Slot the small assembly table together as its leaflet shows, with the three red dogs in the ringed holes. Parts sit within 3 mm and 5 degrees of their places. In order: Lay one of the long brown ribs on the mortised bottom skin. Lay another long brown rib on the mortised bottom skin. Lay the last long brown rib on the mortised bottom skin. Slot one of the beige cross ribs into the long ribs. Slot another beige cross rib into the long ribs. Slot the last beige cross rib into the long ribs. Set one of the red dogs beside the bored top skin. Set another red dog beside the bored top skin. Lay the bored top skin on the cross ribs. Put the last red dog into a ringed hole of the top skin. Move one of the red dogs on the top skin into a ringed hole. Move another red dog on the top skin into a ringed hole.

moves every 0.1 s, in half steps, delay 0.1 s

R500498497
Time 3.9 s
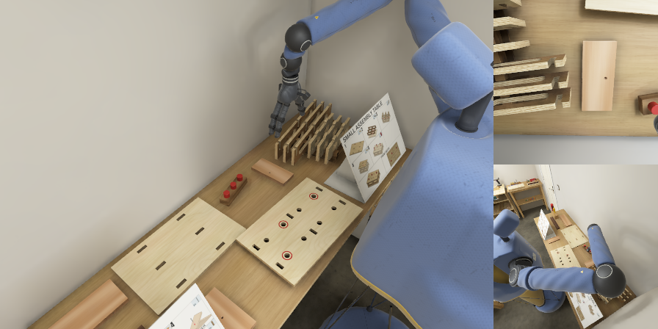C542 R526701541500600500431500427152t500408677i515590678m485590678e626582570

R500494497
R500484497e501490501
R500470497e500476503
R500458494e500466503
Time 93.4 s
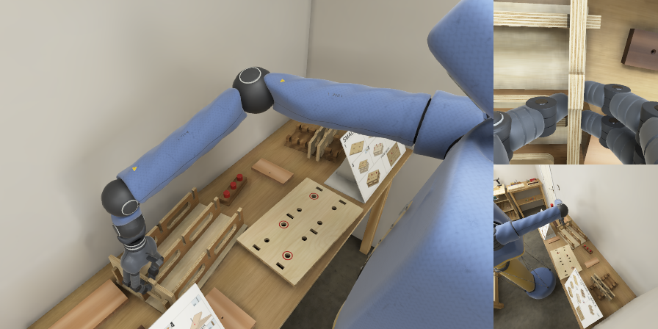C542 R406735389495600496444493417006t500484676i515512677m485513677e495612450

R500520497
R500520497
R500520500
R501518499
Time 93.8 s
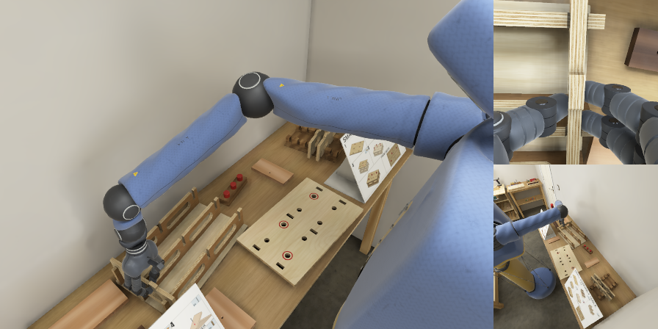C542 R406740389494600496444493417005t500484676i515512677m485513677e495615449

R501514499
R501512499
R503512497
R501512499
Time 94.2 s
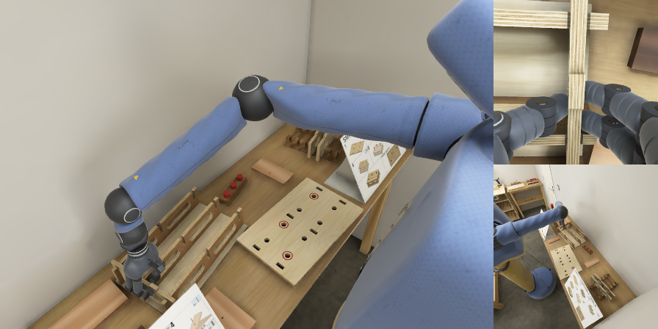C542 R406742389494600496444493417005t500484676i515512677m485513677e495617448

R501514499
R503512497
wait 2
R503506497t500512495i500487494m500491496
R503502497t500499500i500499500m500499500
R503500497t500499500i500501500m500501500
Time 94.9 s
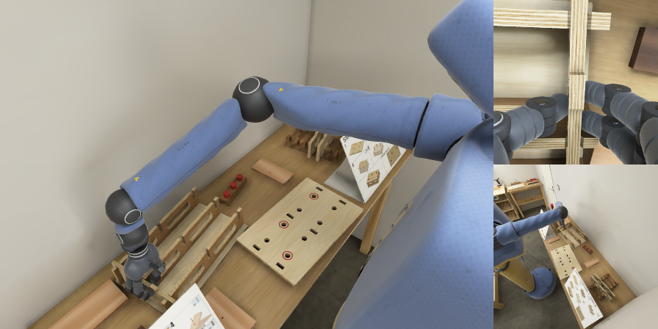C542 R406743389494600496444493417007t500484676i515512678m485514677e495618448

R503498497t500498500i500502500m500502500
Rt500497500i500503500m500503500
R503494497t500494500i500508500m500507500
R503492497t500494500
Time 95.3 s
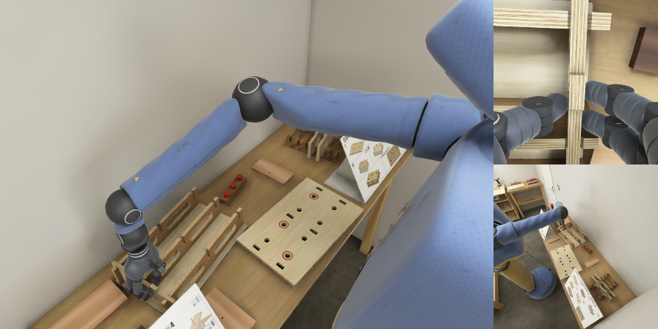C542 R406743389494600496444493417013t500480677i515516678m485516678e495618448

R501486499t500497500
R501472499
R504454501
R519442521500494500500
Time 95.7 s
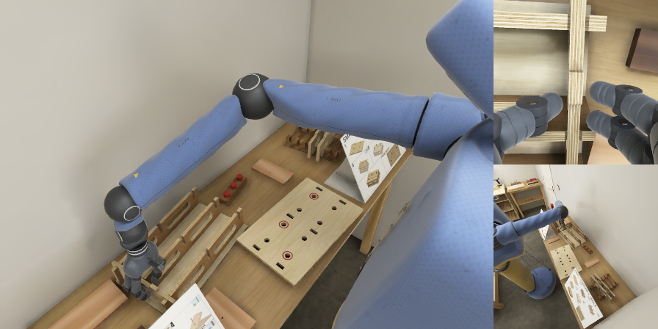C542 R406739388494600496445493417023t500476677i515522678m485522678e495616449

R538440541500490500500
R557462562499486499500e543464568
R569484573500484497500
R573496577501482499500
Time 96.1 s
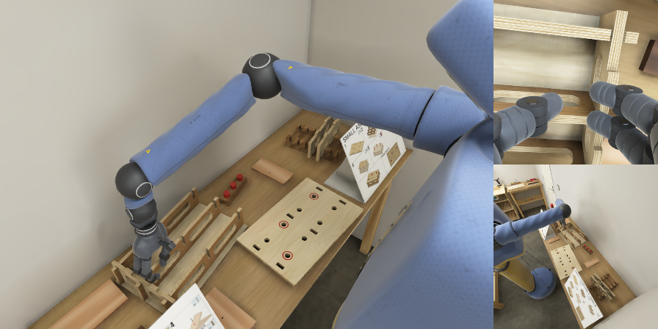C542 R416729399495600495452493413024t500476677i515522678m485522678e502608460

R570498577500482500500
R569496576500482500500
R570496574501482499500e563478565
R570496574500482497500e563474559
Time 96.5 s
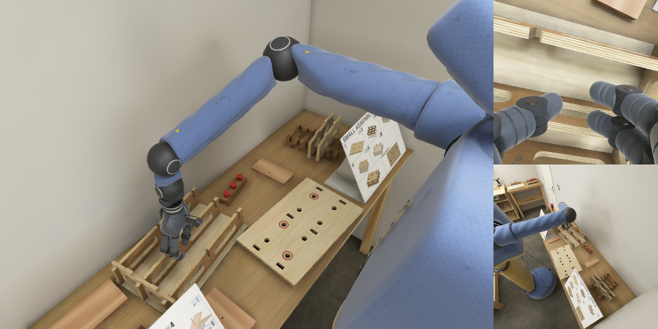C542 R433729419495600495466494406024t500476677i515522678m485522678e519603481

R570494574500482497500
R570496574501482499500
R572498576501482499500
R570496574501482499500e572480549
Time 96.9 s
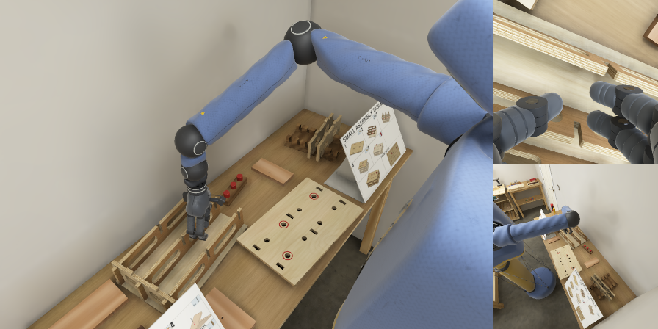C542 R447729434496600495478494403024t500476677i515522678m485522678e531599491

R569496573501482499500
R569496573501482499500
R569494576501482499500e576482542
R570496574501482499500e573482536
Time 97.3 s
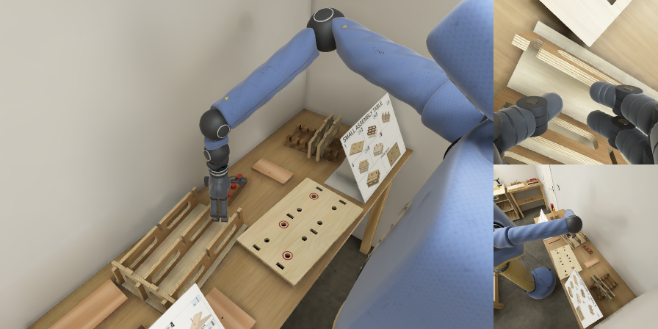C542 R463728451496600495492495400024t500476677i515522678m485522678e549595501

R569496576501482499500e577486534
R570498574501482499500e577490532
R567494574501484499500e577488529
R569494573501484499500e576486525
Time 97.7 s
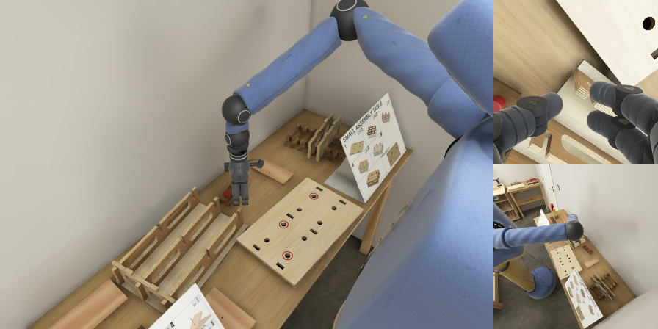C542 R479728469497600495506495400024t500476677i515522678m485522678e566591509

R570496574501482499500e580488523
R570494574501482499500e576490519
R570496574501482499500e577492517
R570496574501482499500e577492515
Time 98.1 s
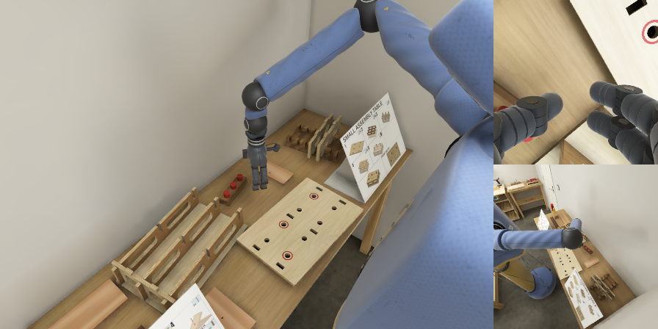C542 R495727486499600495519496402024t500476677i515522678m485522678e584588514

R567494574501482499500e574492512
R567496574503482500500e584512513
R567496574503482500500e587528513
R572496576501484499500e578518507
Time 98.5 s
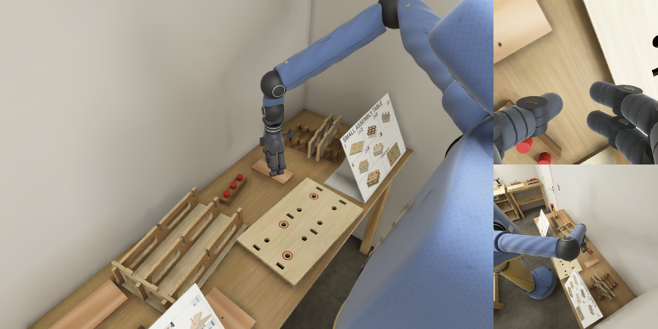C542 R510727503499600496533497406024t500476677i515522678m485522678e602587517

R570494574501484499500e567500502
R569496573501482499500e572514502
R569494573503482500500e574526501
R570496574503482500500
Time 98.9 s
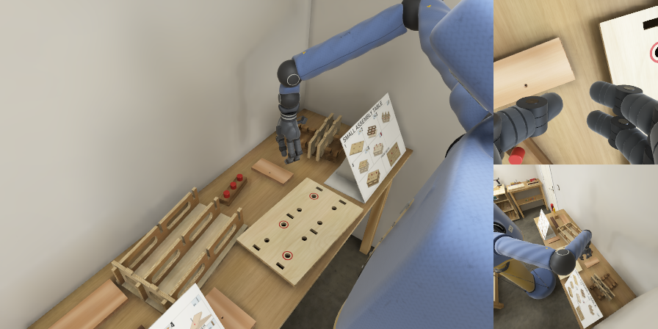C542 R528726522500600497547497412024t500476677i515522678m485522678e625591518

R570496574501482499500
R569494573501482499500
R567494574503482500500e555512494
R569494576503482500500e555524494
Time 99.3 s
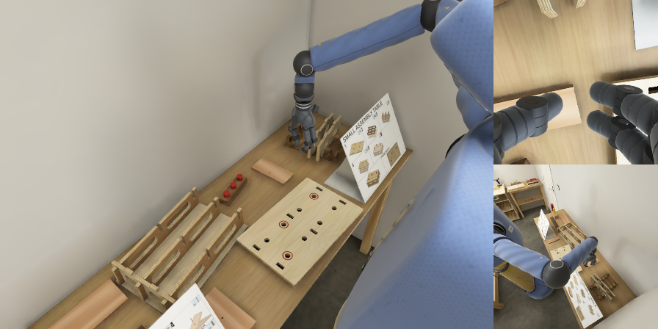C542 R542726538500600497558497418024t500476677i515522678m485522678e634591517

R570494574501484499500
R570496574501484499500
R569496573503482500500
R569494573503482500500e524502495
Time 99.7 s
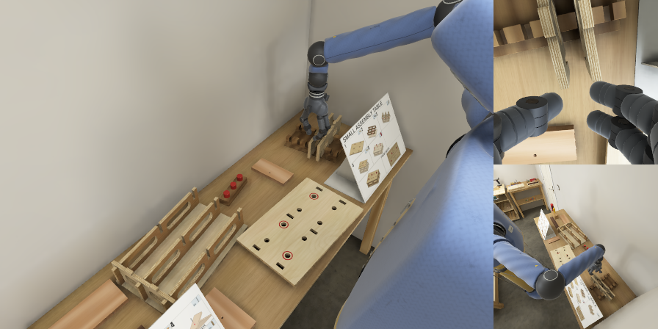C542 R559726557500600498570498428024t500476677i515522678m485522678e648594515

R570494574503482500500e518494495
R569494576503482500500e517512497
R569494573501482499500e516528498
R567494571501484499500
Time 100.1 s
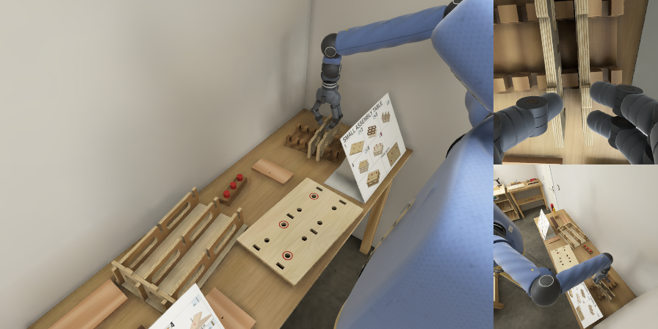C542 R573725572501600498578498437024t500476677i515522678m485522678e652594514

R560498565503484500500
R542510543503488500500
R522520521
R507514507
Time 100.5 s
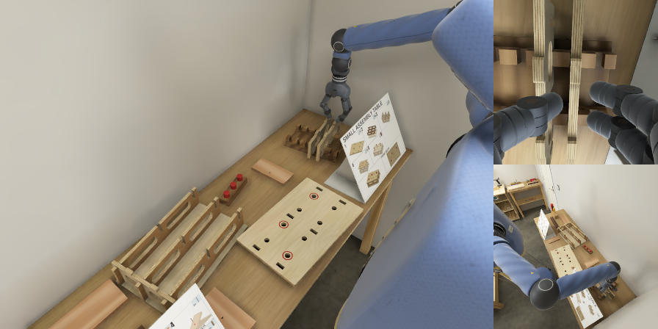C542 R585728585501600498584499446024t500476677i515522678m485522678e655598514

hold
R498496496501498499500
hold
hold
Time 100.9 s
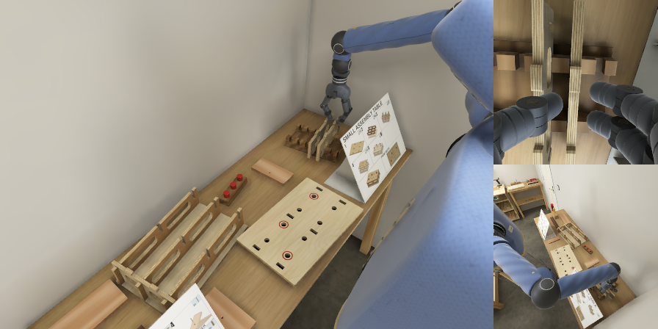C542 R585729586501600499584498446024t500476677i515522678m485522678e654598514

hold
hold
R500496494
R498494493
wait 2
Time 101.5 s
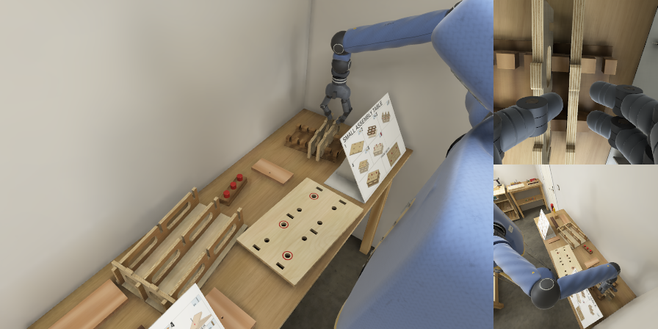C542 R585728585501600499584498446024t500476677i515522678m485522678e654598514

hold
R500514494e492524503
R500530492e492528503
R501538493
R500532497
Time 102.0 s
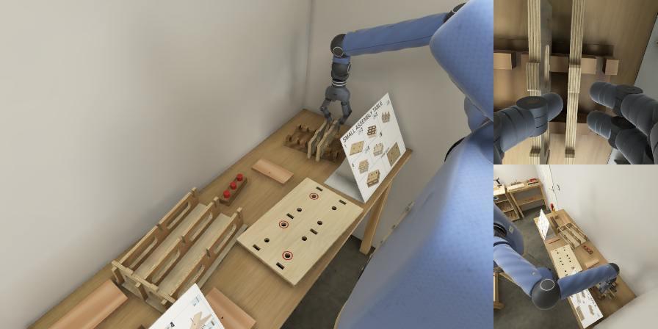C542 R585733585502600499584498446024t500476677i515522678m485522678e654601514

R501534496
R498528496
R500514497
R500500497
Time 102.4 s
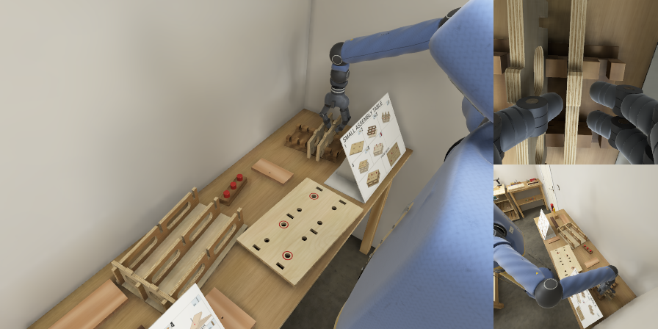C542 R585740585502600499584498446023t500476677i515522678m485522678e652604515

Rt500499500
R500498497500502500500
Rt500499500
hold
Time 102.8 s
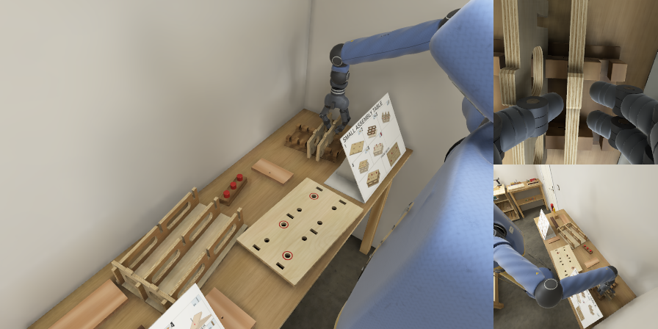C542 R585741585501600499584498446023t500477676i515522678m485522678e652605515

Rt500503500i500496500m500497500
Rt500504500i500495500m500496500
Ri500495500m500496500
Rt500504500i500495500m500496500
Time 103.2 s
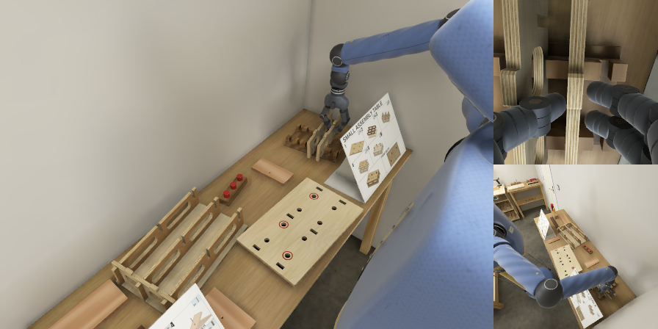C542 R585741585501600499584498446017t500480676i515519678m485519678e652605515

Rt500504500i500495500m500496500
R501494496t500504500i500495500m500496500
Rt500499500i500498500m500496500
Ri500500499m500495500
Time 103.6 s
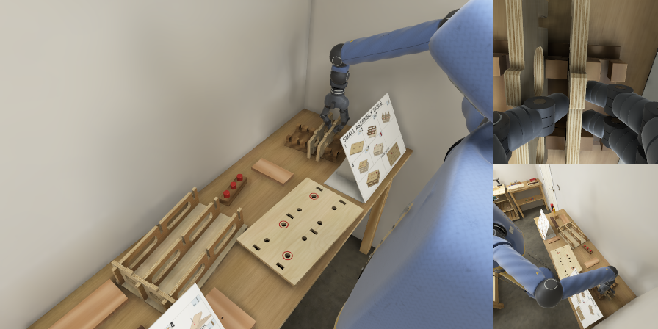C542 R585741585501600499584498446010t500483677i515515679m485515678e652605515

Rt500506498i500495498m500497499
Rt500518493i500488495m500491496
Rt500526488i500481492m500485492
R500496497t500526487i500480491m500482491
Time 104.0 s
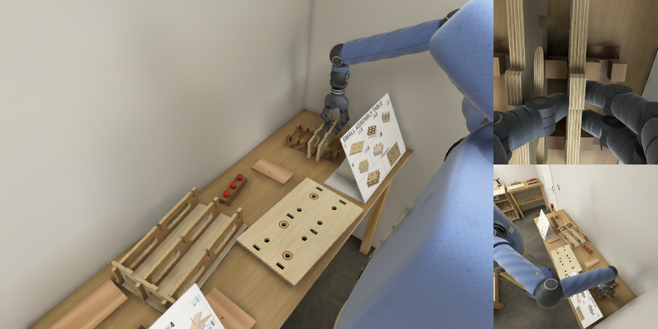C542 R585741585501600499584498446006t500485676i515513678m485514678e652605515

R500492497i500479491m500481491
R500474497
R500450497
R500422497
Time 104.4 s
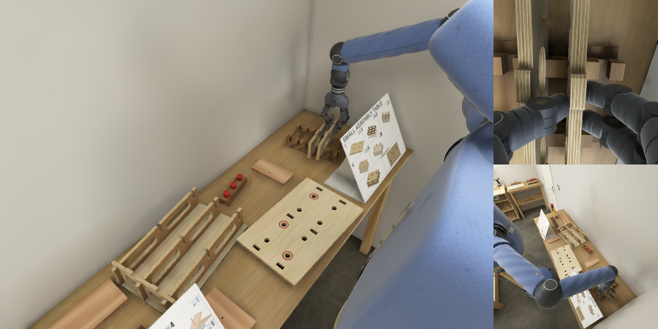C542 R585738585501600499584498446006t500485676i515513677m485513678e653604515

R498404493e510466495
R487402479500504500500e507464496
R472414463500508500500e503472497
R457448440499514499500e497490500
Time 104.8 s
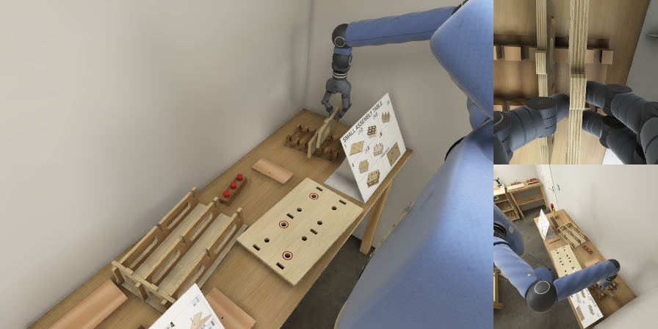C542 R583719582501600500583499444006t500485676i515513677m485513678e658597513

R442478421497520500500e489498503
R437496413497522500500e485502505
R437496413497522500500e480504506
R435496411497522500500e476504508
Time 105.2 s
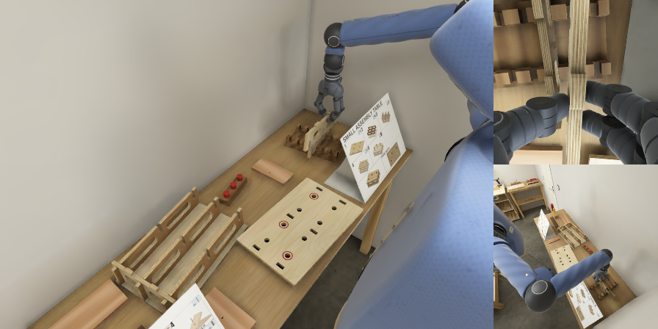C542 R571715566501600499573499432006t500485676i515513677m485513678e658594512

R435496411497522500500e469504509
R435496414497522500500e466502510
R432496417499520501500
R431496419499520501500
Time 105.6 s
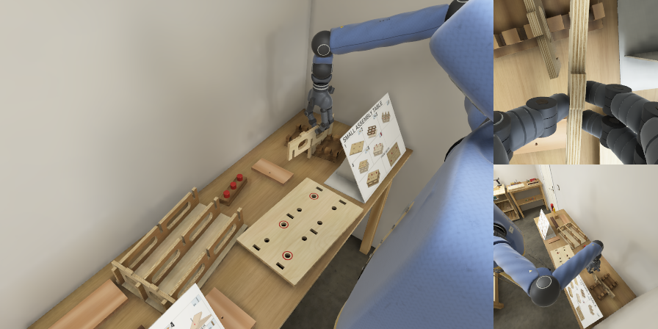C542 R556715547501600498561498421006t500485676i515513677m485513678e653594514

R428496419497522500500
R427496420497522500500e445500512
R427496423499522501500e444500510
R426496424499522501500e444504510
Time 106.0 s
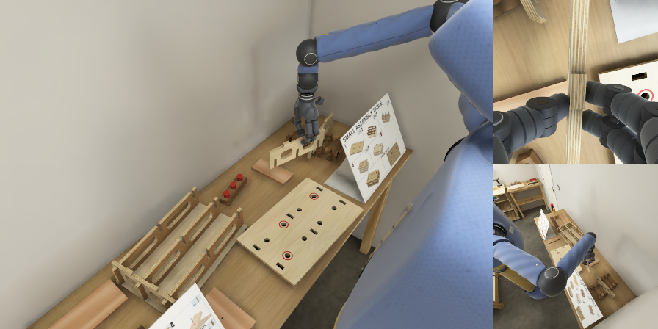C542 R540715530501600497547497412006t500485676i515513677m485513678e642594516

R424496423499522501500e434506509
R424496426499520501500e432508508
R424496426499520501500e434506506
R424496426497522500500e425506504
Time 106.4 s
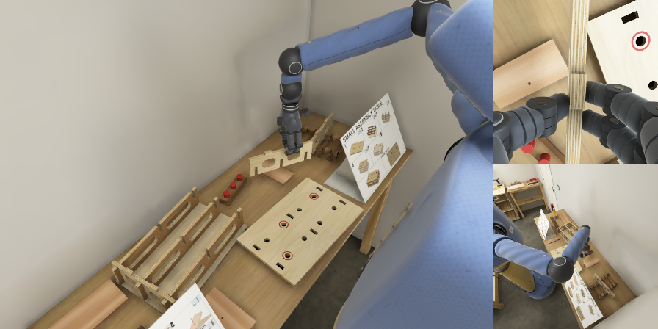C542 R523715514500600497532497405006t500485676i515513677m485513678e627595518

R423496425497522500500e418490500
R423494425499520501500e416478495
R424494426499520501500e421488494
R426496424499522501500e422502493
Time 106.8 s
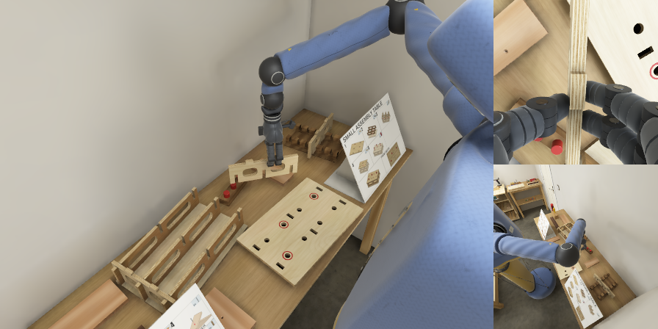C542 R505714497500600496516496401006t500485676i515513677m485513678e608592518

R424496426499522501500e425512492
R424496426499522501500e420514488
R424498426499522501500e420514485
R424496426499520501500e420516483
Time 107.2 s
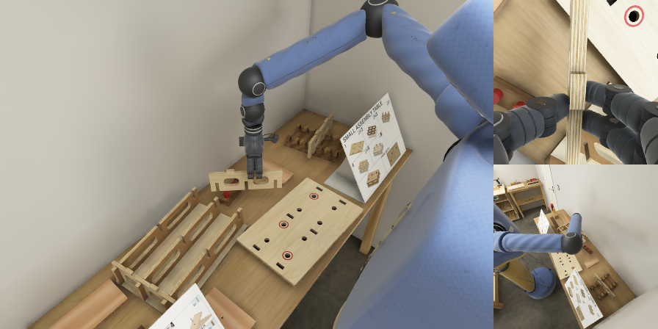C542 R488715481499600495498495400006t500485676i515513677m485513678e589592516

R424496426499520501500e420516480
R424496426499522501500e419514476
R424496426499522501500e416512470
R424496426500522503500
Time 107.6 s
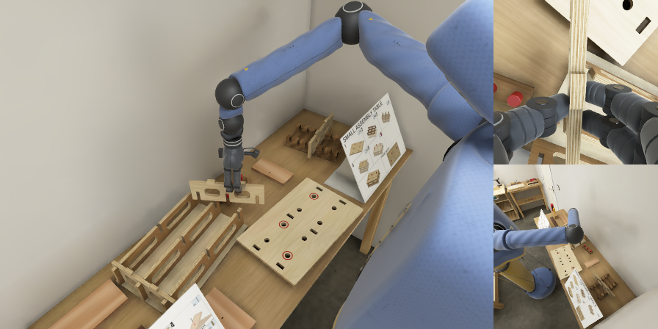C542 R471715465498600495482494402006t500485676i515513677m485513678e570595511

R424496426501522501500e417496463
R424496426500520500500e408480452
R423496425499520501500e414494452
R424498426499522501500e424512456
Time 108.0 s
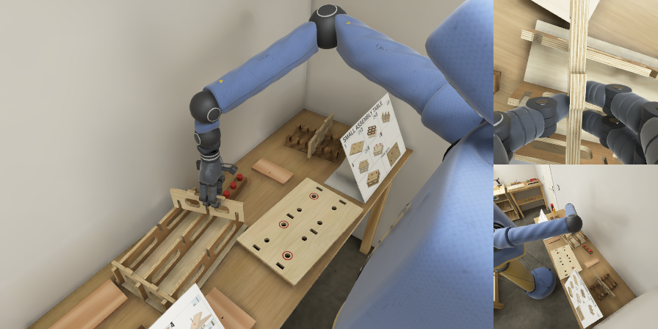C542 R454715449497600495466494406006t500485676i515513677m485513678e549593501

R426496427499522501500e428514454
R427496429500520503500
R433498434500518503500
R453510453499514501500
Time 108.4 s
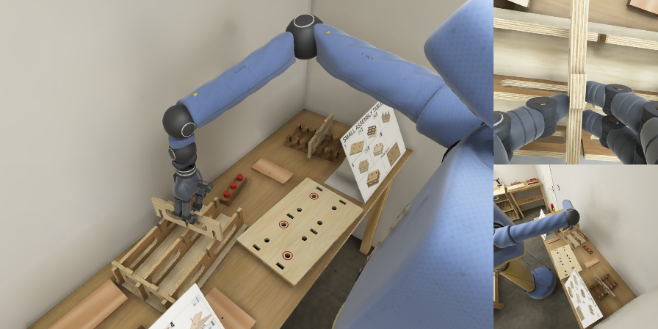C542 R437715434496600495451494413006t500485676i515513677m485513678e532595490

R475520474500508500500
R491514489
R500502494500500503500
R501498496
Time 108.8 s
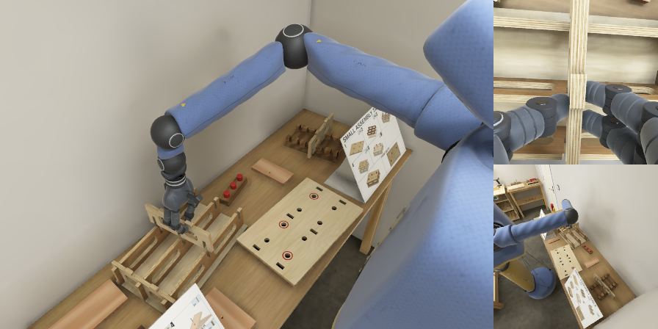C542 R432718429496600495447493416006t500485676i515513677m485513678e525599485

hold
hold
hold
hold
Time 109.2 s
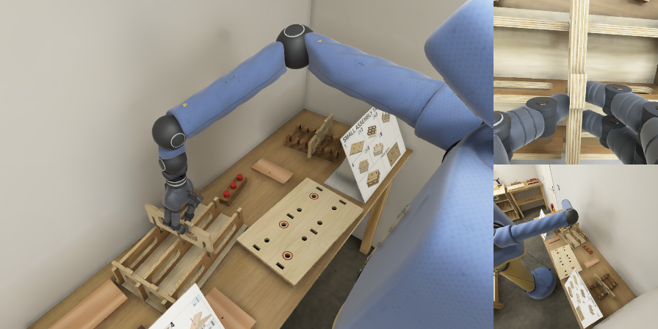C542 R432718429495600495447493416006t500485676i515513677m485513678e525600485

R500498500
hold
hold
hold
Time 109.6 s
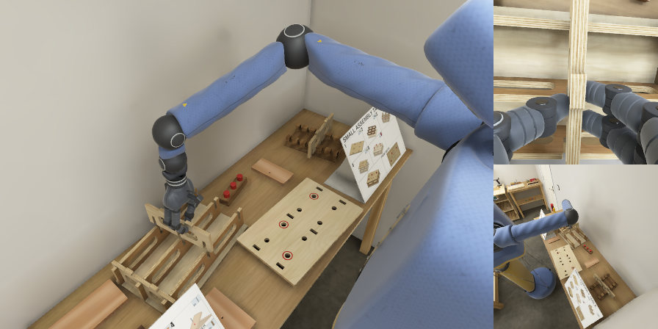C542 R432718429495600495447493416006t500485676i515513677m485513678e525600485

R496504493501502499500
R494512492501504499500
R496516493
R497512497
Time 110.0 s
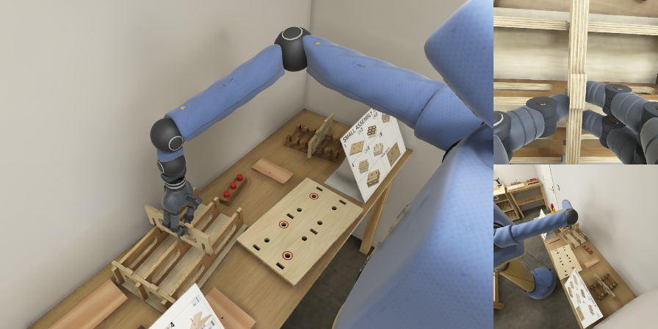C542 R431720429496600495445494417006t500485676i515513677m485513678e524601484

R499512499
R500516500
R499524499
R499530499t500524488i500479490e493516493
